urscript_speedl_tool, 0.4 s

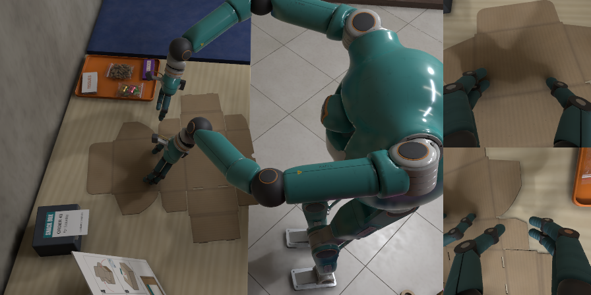R -153 1118 951, -28 91 -29, -6 28 96, 40, tips 0 -29 145, 12 28 147, -12 28 147. L -167 1148 755, -63 78 -1, 6 6 100, 98, tips 0 59 146, 12 -58 147, -12 -56 148. Base. Camera 1171, 3 81 59, 100 -4 0

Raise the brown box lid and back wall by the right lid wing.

speedl(in_tool([-0.080, 0.023, 0.031, -0.03, 0.04, -0.33]), a=5) # right
rq_move(175) # right
set_thumb([0.000, 0.000, 0.000]) # right
set_index([0.000, 0.000, 0.000]) # right
set_middle([0.000, 0.000, 0.000]) # right
speedl(in_tool([0.000, 0.000, 0.000, 0.00, 0.00, 0.00]), a=5) # left
rq_move(86) # left
set_thumb([0.000, 0.000, 0.000]) # left
set_index([0.000, 0.000, 0.000]) # left
set_middle([0.000, -0.006, -0.002]) # left
set_base([0.000, 0.000, 0.000])
